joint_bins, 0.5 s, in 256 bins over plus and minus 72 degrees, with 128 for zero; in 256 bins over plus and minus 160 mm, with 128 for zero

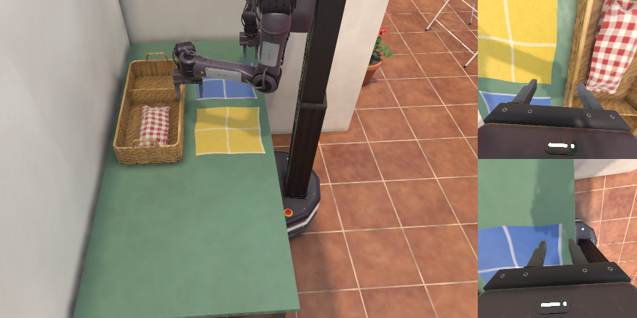R joints -44 60 -12 113 -38 -40 -15, 176 -329 63, 0 0 -100, -99 -14 0, 44. L joints -1 -5 -9 94 -57 -96 -15, 399 81 138, 1 0 -100, 99 16 1, 82. Torso joints 939. Base. Camera 79 1256 1149, 6 -64 -76, -100 -10 0

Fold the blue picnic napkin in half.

129 128 128 127 127 128 127 103 117 143 91 137 138 136 156 157 128 128 128 128
